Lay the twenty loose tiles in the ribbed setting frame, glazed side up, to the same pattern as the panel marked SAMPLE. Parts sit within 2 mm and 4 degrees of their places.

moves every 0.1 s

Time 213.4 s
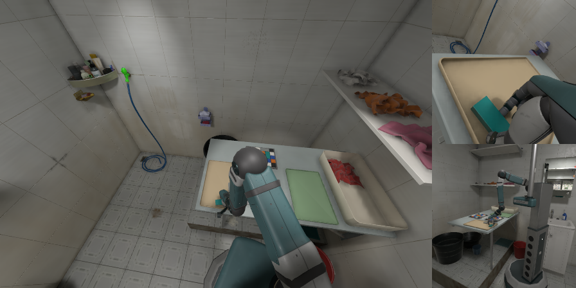C548 R506725339494600500473498596018t515523624i516568625m506544572e520585314

R502500500498512508500i500494499m500500497
R502500500498514510500t501507499m500500497
R502500500499514511500m500500497
R502500499499514511500
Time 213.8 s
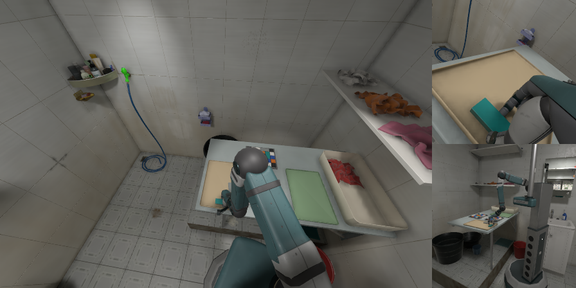C548 R506725339479598501493498600018t515523624i515568625m507544568e521587315

R503500499500514512500m500500497
R503500499500514512500
R503501499501514512500
R502501499502513512500
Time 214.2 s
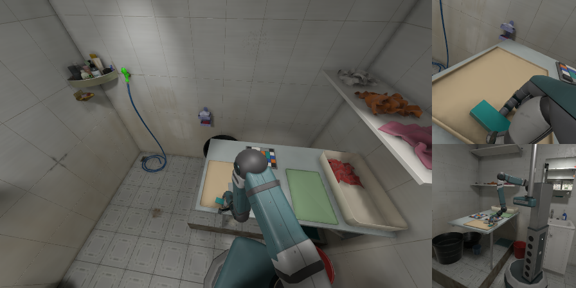C548 R507725339463592507515498599018t515523624i515568625m507544566e522590317

R502501499502511511500
R502501499502508508500t501505499i501496499
R501501500501504505500t500502500i500498500
Rt500499500i500501500
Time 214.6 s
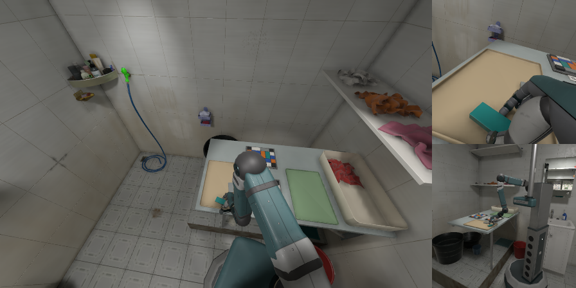C548 R507725339454588513525498597018t515523624i515569626m507544566e522594318

Rt500496500i500503500
R500500500500500500500t500494500i500505500
Rt500495500i500504500
hold
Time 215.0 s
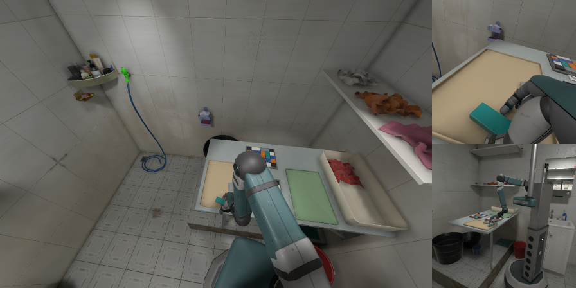C548 R507725339454588513525498597026t515518624i515573626m507544566e522594318

Rt500498500
hold
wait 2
R500494499t499496500i500504500m500500504
R500489499t499493500i500507500m500500506
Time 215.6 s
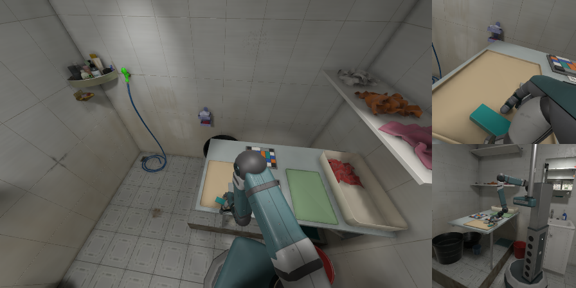C548 R507724339454588513525498597029t515516624i515576626m507543567e522593318

R500492500500497497500t500483500i501518500m500500506
R499496501499495494500t500484500i500518500m500500505
R498498502498492491500
R497498502498489489500
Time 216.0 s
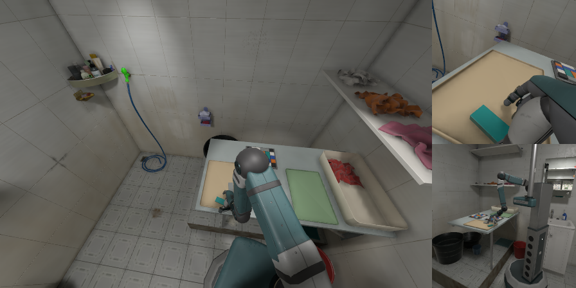C548 R507722339460591509517498598054t515500624i515594626m507543573e522588316

R497498501499487488500t500499500
R497498501500487488500
R496498501500486489500
R496498501500486489500
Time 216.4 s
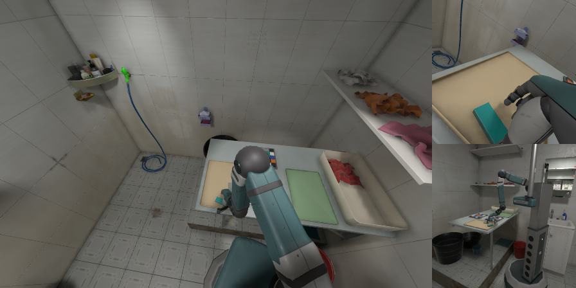C548 R506722340478598501494498600055t515499624i515595626m507543574e521584314

R497498501501486489500
R497498501501486489500
R496498501502485490500
R496499500503485490500
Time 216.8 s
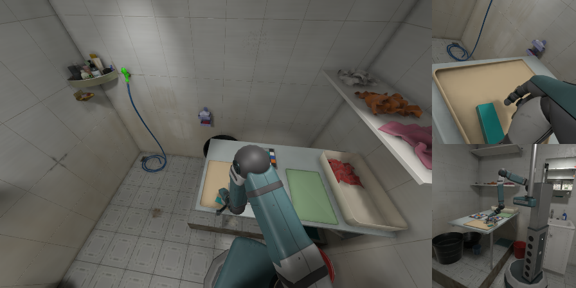C548 R505721340492600500475498597055t515499624i515595626m507543574e520581313

R497499499503485490500
R497499499504486491500
R497499500504486491500
R497499499505485491500
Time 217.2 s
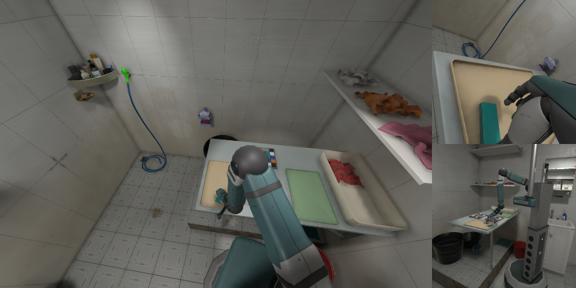C548 R504721340508600506452498588055t515499624i515595626m507543574e518580312

R497499499506485491500
R498500499506486491500
R498500499506486492500
R497500498507486492500
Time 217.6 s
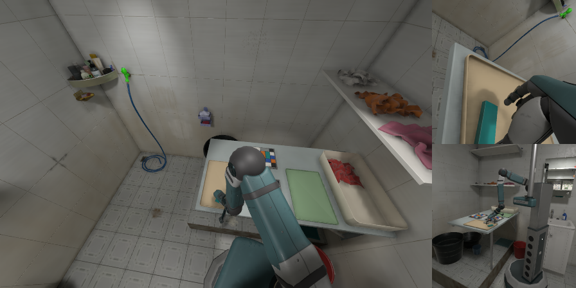C548 R504720340518597518434498575055t515499624i515595626m507543574e517581311

R497500498508486492500
R498500498508487492500
R499500499508488493500
R499500499508489494500
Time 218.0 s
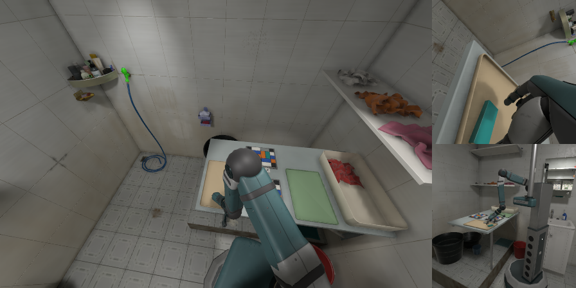C548 R503720340524591534420498561055t515499624i515595626m507543574e514583311

R499500498507491495500
R499500498505494497500
R500500499503497498500
hold
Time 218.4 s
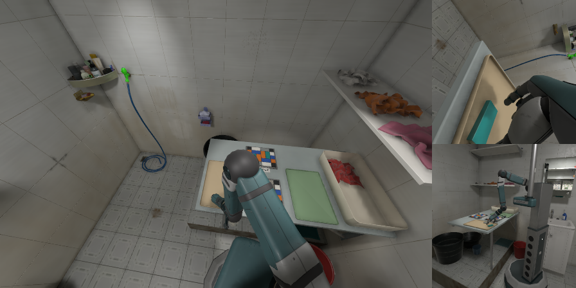C548 R503720340525588541416498554055t515499624i515595626m507543574e513584311

hold
hold
R500508500
R500514500t500505500i500496500
R500513500
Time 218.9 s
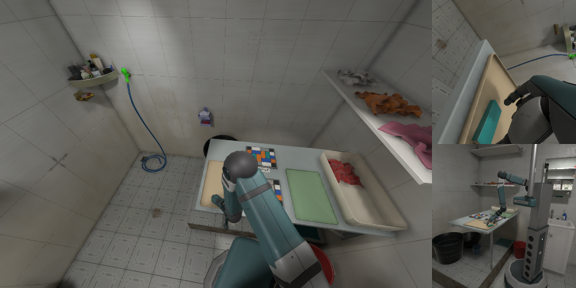C548 R503723340525588541416498554054t515500624i515594626m507543574e513588312

R500508500t500505500
R500504499t500505500i500496500
Rt500505500
Ri500496500
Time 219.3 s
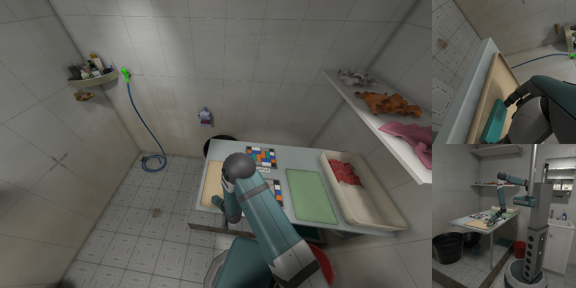C548 R503725340525588541416498554045t515506624i515589626m507543574e512590313

R500500500t500499500i500501500
Rt500503500i500497500
Rt501506500i501495500m500500497
hold
Rt500506500i500494500m500500497
Rt500507500i500494500m500500497
Rm500500497
Rm500500497
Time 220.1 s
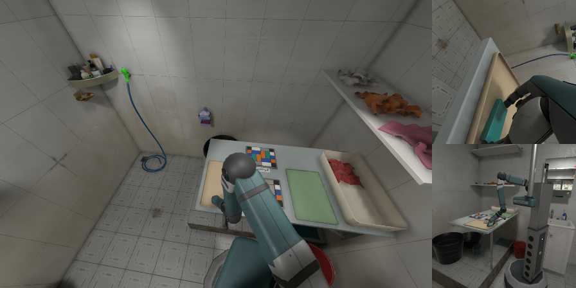C548 R503725340525588541416498554043t515507624i515587625m507544569e512590313

R500500500499501501500m500500497
R500499501497503502500
R500499502495506503500
R501499502493509505500
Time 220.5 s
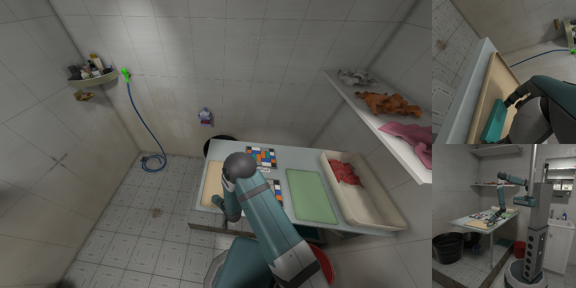C548 R503725340524590536419498558043t515507624i515587625m507544566e513589313

R501499503492511507500
R501499503492512507500
R502499503493512507500
R502499503493512507500
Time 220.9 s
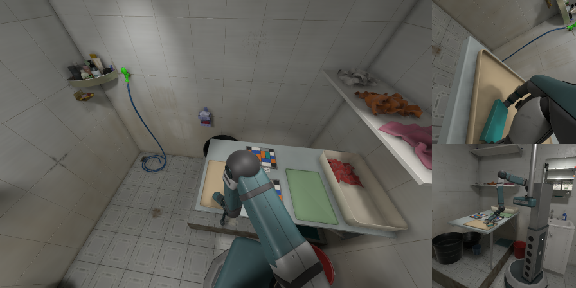C548 R503725341520595522430498571043t514507624i515588625m507544566e515586313

R502499502493513507500
R502499502494513508500
R502500503495513508500
R502500503495513508500
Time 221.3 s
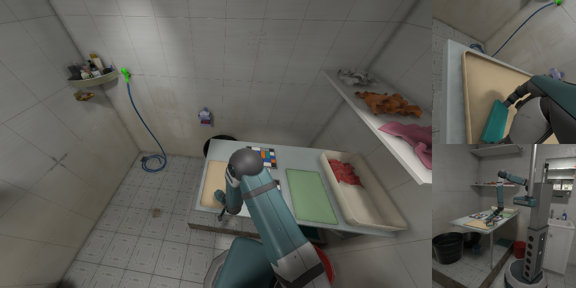C548 R504725342511599510445498584043t514507624i515588625m507544566e517585313

R502500502495513508500
R502500502496511507500
R502498501498508505500
R501493500499504503500
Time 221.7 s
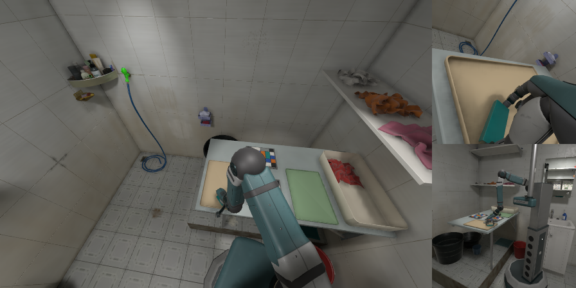C548 R504725342503600504459498591043t514507624i515587625m507544566e518585314

R501487500t502506500m500501499
R508483502500502500500
R518482504499504499500
R531484507498507499500
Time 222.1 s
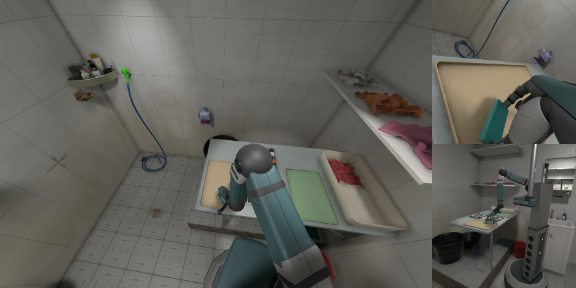C548 R508719343502600502464498593044t516507624i515587625m507544565e522578312

R543486509498510498500
R550490511498511498500
R553494511498512498500
R555496511498513498500
